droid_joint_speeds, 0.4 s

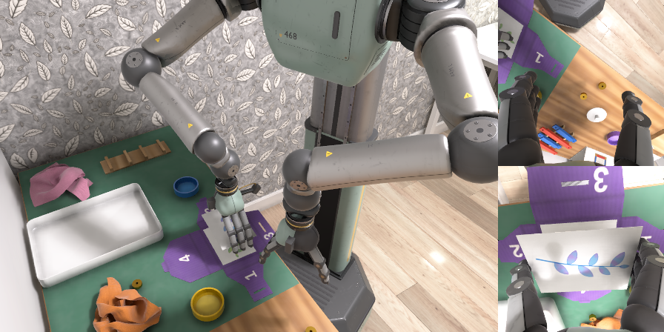R joints 63 25 -107 102 -66 -29 100, 368 -88 825, 0 0 -100, 42 91 0, 126, tips 0 -85 139, 23 84 140, 0 84 141, -23 84 141. L joints 78 38 -106 110 -70 -18 78, 430 167 918, 1 -1 -100, -13 99 -1, 126, tips 0 76 145, 23 -74 147, 0 -74 147, -23 -74 147. Torso joints 881. Base. Camera 951 448 1705, -60 -48 -64, -60 80 -2

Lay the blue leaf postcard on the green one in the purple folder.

[0.00, 0.00, 0.00, -0.01, 0.00, 0.00, 0.01, 0.00, 0.000, 0.000, 0.000, 0.000, 0.000, 0.000, 0.000, 0.000, 0.000, 0.000, 0.000, 0.000, 0.00, 0.00, 0.00, 0.00, 0.00, 0.00, 0.00, 0.00, 0.000, 0.000, 0.000, 0.000, 0.000, 0.000, 0.000, 0.000, 0.000, 0.000, 0.000, 0.000, 0.000, 0.000, 0.000, 0.000]
